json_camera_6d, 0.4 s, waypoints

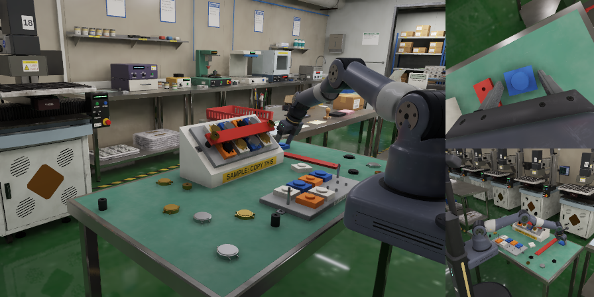R 264 -21 1540, -28 78 56, 78 -15 61, 76. Base. Camera 404, 3 -96 -27
{"arm": {"position": [0.264, -0.021, 1.540], "rotation": [-0.555, -0.606, 0.569, 0.782, -0.146, 0.606], "gripper": 0.076}, "base": [0.000, 0.000, 0.000]}

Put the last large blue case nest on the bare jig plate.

{"arm": {"position": [0.264, -0.018, 1.541], "rotation": [-0.555, -0.608, 0.568, 0.782, -0.147, 0.606], "gripper": 0.048}, "base": [0.000, 0.000, 0.000]}
